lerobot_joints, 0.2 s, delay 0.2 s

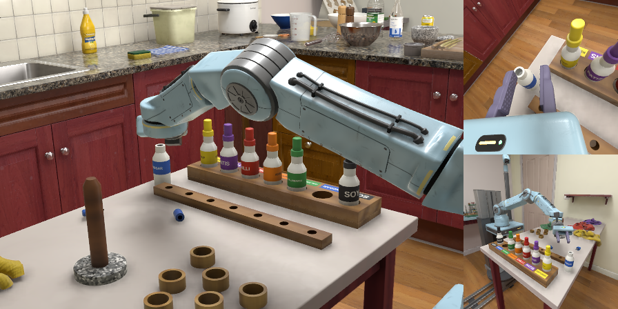R joints -9 65 -28 57 -67 37 -89, 846 -166 144, 56 -72 -40, -79 -62 2, 36. Torso joints 524. Camera -103 737 506, 63 -71 -31, -76 -65 -3
{"j1.pos": -9.4, "j2.pos": 65.3, "j3.pos": -28.4, "j4.pos": 57.0, "j5.pos": -67.4, "j6.pos": 37.0, "j7.pos": -88.6, "grip.pos": 50, "t1.pos": 524.1}

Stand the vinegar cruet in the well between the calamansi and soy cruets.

{"j1.pos": -4.9, "j2.pos": 67.9, "j3.pos": -19.5, "j4.pos": 50.1, "j5.pos": -63.3, "j6.pos": 35.1, "j7.pos": -98.9, "grip.pos": 50, "t1.pos": 524.2}
